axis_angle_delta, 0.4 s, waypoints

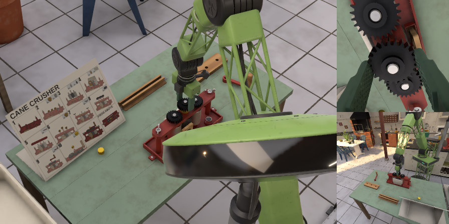R 715 166 179, 0 0 -100, -85 -52 0, 56. Base. Camera -494 407 1499, 66 -10 -74, -14 -99 1

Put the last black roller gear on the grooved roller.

position: 0.0 0.0 -1.0; rotation: 0.68 0.36 0.64 0.5; gripper: 4.4
base: 0.0 0.0 0.0
